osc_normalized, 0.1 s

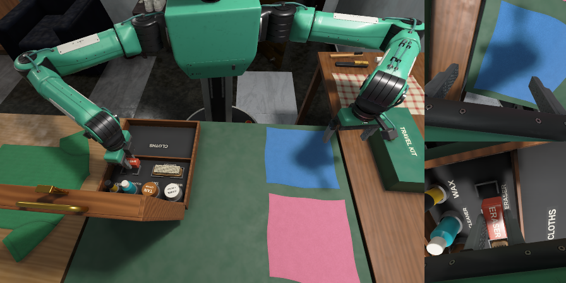R 502 -334 66, 0 0 -100, -99 14 0, 28. L 512 394 152, -1 0 -100, 0 -100 0, 110. Base. Camera 908 -3 767, -56 -3 -83, 3 100 -6

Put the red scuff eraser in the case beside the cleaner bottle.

[0.008, -0.021, -0.022, 0.000, 0.000, 0.000, 0.57, 0.000, 0.000, 0.000, 0.000, 0.000, 0.000, -1.00, 0.000, 0.000, 0.000]
